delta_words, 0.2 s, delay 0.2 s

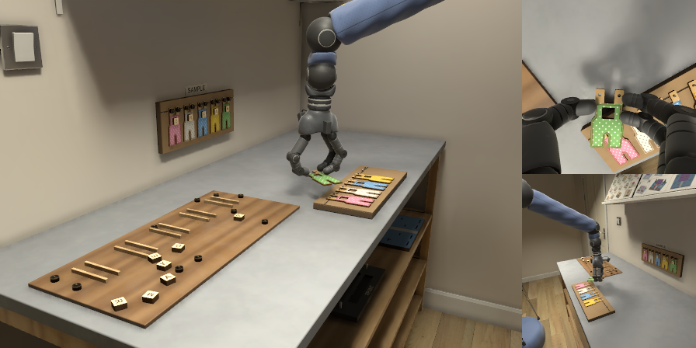R 147 357 1224, -2 100 4, 89 0 45, 36, tips 0 -30 159, 15 28 160, -15 28 160. Base. Camera 418, 0 28 96, 100 -1 0

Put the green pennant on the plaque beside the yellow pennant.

R right 94 down 1 away 81 tipnear 1 ccw 18 tipright 1 close 15t500504499i500498499m500497499 B500500500
